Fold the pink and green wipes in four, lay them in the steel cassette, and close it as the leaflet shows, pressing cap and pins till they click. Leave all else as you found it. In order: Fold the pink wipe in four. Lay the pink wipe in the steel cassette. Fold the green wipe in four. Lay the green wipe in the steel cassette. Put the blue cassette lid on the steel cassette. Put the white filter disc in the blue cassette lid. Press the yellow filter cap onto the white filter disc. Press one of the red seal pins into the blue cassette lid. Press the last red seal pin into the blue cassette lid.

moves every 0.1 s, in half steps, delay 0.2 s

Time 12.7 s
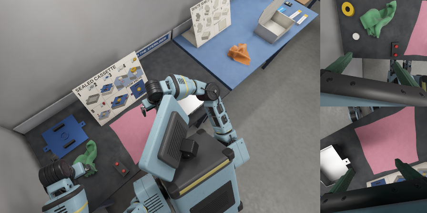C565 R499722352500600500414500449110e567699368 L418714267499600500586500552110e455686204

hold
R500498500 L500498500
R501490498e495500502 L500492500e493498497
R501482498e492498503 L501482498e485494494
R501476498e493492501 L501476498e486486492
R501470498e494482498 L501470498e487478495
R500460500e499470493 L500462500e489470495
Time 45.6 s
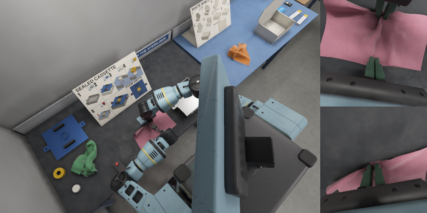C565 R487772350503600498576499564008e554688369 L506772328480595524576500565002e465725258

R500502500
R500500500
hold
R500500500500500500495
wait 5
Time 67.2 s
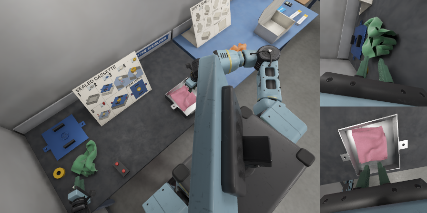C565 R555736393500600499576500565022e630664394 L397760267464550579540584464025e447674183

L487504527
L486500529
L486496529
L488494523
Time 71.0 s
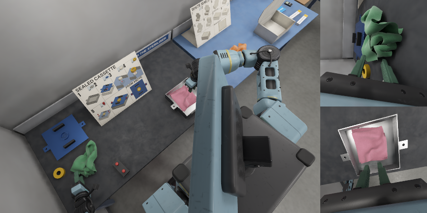C565 R555736393500600499576500565022e630664394 L392765271454545576524589462041e446683188

hold
L495500513
L488500523
L484500528499500502500
L486500524
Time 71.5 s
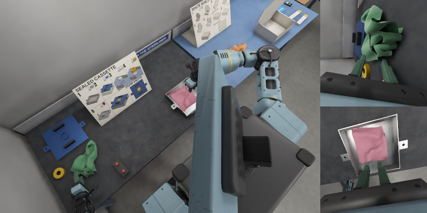C565 R555736393500600499576500565022e630664394 L391765273454545576524589462041e445684189

L492500514
L498500506
hold
hold
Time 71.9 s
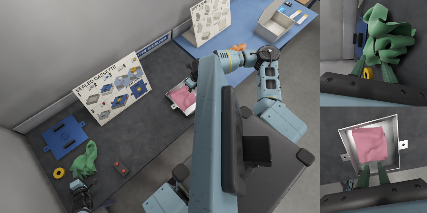C565 R555736393500600499576500565022e630664394 L389765277453545576523589461041e445686191

hold
L499500502500500500460
L499500502500500500460
L499500502500500500462
hold
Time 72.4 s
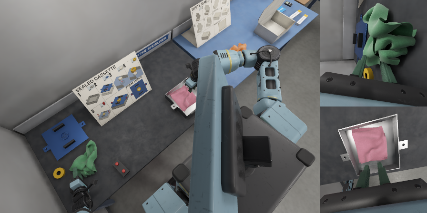C565 R555736393500600499576500565022e630664394 L389765277453545576523589461030e445686191

hold
hold
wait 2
R497500497497504501512 L498484499495498496500
R493498495494508500500 L498468499492494494500
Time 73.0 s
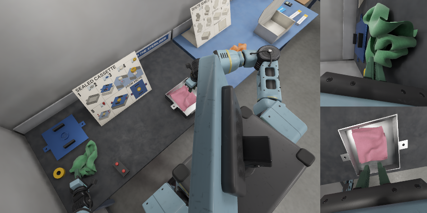C565 R555736393500600499576500565022e630664394 L389766277453545576523589461002e445686191

R493498495494510500500 L497460501490494494500
R494498493493510501500 L499464502490494494500
R494498493491510501500 L499466502492496494500
R494498493491510501500 L502468501492496494500e496464498
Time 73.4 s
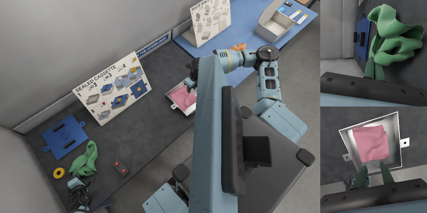C565 R554735393500600496579502562034e629665394 L389760277452550572528586458002e445681189

R492500492493510501500 L500468500492494494500e496464498
R492498494493510501500 L498466499492494494500e500468496
R494504493492510499500 L502474496492496494500
R490494494491512501500 L501460503493496495500
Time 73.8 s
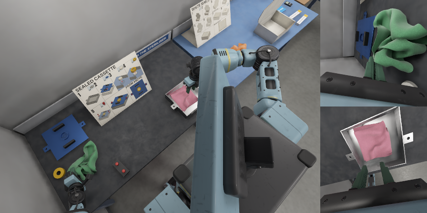C565 R552734391498600491583507555034e629664394 L389752278452556568533583455002e444674188

R491498490489512500500 L506464502492496494500
R490496492491512501500 L505460504492496494500
R490498492491512501500 L505462504493496495500
R489498491488514502500 L507456505492494494500
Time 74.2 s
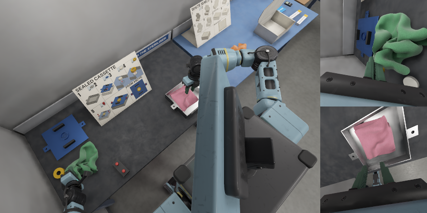C565 R550735389497599484587510547034e627665394 L389745278452562563538579451002e445670186

R484496487482522501500 L511428509489492491500
R478494480478530502500 L521402517486492488500
R474492479475534503500 L533394525478498485500
R473492480473534502500 L542394528473504482500
